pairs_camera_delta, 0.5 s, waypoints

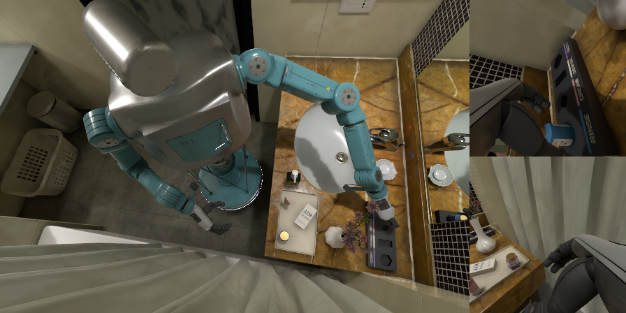R -37 220 902, 75 -2 66, 28 91 -30, 64, tips 15 7 124, 22 86 126, 4 86 125. L 580 212 925, 57 25 78, -26 -85 46, 79, tips 15 1 125, 21 -93 126, 4 -93 126. Base. Camera 1880, -13 -33 -93

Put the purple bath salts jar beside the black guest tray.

R: position x=+0 y=+0 z=+0 grip=+1 thumb thumb_x=+0 thumb_y=-1 thumb_z=+0 index index_x=+0 index_y=+0 index_z=+0 middle middle_x=+0 middle_y=+0 middle_z=+0 | L: position x=-29 y=+8 z=+1 rotation rx=-14.5 ry=-15.4 rz=-0.7 grip=+1 thumb thumb_x=+0 thumb_y=+0 thumb_z=+0 index index_x=+0 index_y=-1 index_z=+0 middle middle_x=+0 middle_y=-1 middle_z=+0 | base forward=+0 left=+0 turn_left=+0.0
